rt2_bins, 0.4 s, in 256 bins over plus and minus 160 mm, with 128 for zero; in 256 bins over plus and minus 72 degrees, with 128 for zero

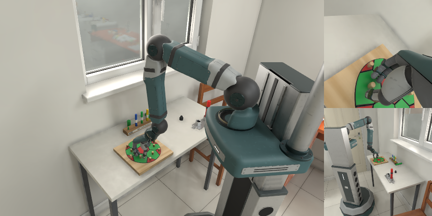R 391 -241 44, -4 9 -100, 74 -67 -9, 26, tips 16 25 125, 24 66 126, 7 66 125. Base. Camera 418 620 859, -13 -84 -52, -99 12 4

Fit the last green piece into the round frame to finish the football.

0 118 110 180 132 134 123 186 127 130 128 128 128 128 128 128 128 128 128 128
